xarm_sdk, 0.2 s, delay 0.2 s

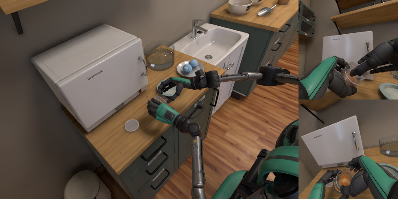R 587 112 140, 25 80 -54, 97 -18 17, 57, tips 15 11 124, 21 83 126, 4 82 125, -13 83 121, -28 84 110. L 595 147 103, 82 -32 -48, -57 -51 -64, 58, tips 15 -9 125, 20 -81 125, 4 -83 125, -13 -81 121, -28 -77 109. Camera 174 521 727, 55 -42 -72, -70 -71 -11
right.set_servo_cartesian([587.2, 111.7, 139.6, 162.7, -55.4, 93.6])
right.set_gripper_position(503)
right.move_thumb(14.8, 10.6, 124.5)
right.move_index(21.2, 82.5, 125.7)
right.move_middle(4.0, 82.3, 125.4)
right.move_ring(-12.5, 82.5, 121.4)
right.move_little(-27.6, 84.1, 109.6)
left.set_servo_cartesian([594.5, 146.6, 102.8, -126.8, -37.0, -87.1])
left.set_gripper_position(517)
left.move_thumb(14.8, -8.8, 124.5)
left.move_index(20.3, -81.2, 125.3)
left.move_middle(3.9, -83.2, 125.0)
left.move_ring(-13.0, -80.6, 121.5)
left.move_little(-27.8, -77.2, 109.4)

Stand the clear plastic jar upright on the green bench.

right.set_servo_cartesian([586.1, 109.2, 142.0, 162.4, -55.7, 93.6])
right.set_gripper_position(522)
right.move_thumb(15.2, 8.7, 124.5)
right.move_index(21.2, 85.1, 125.7)
right.move_middle(4.0, 85.4, 125.5)
right.move_ring(-12.5, 85.9, 121.4)
right.move_little(-27.5, 87.3, 109.1)
left.set_servo_cartesian([594.3, 147.2, 102.8, -126.8, -36.9, -87.1])
left.set_gripper_position(384)
left.move_thumb(17.0, -54.0, 112.4)
left.move_index(19.9, -55.9, 120.3)
left.move_middle(3.9, -67.8, 122.0)
left.move_ring(-12.1, -72.8, 120.6)
left.move_little(-27.8, -77.4, 109.4)
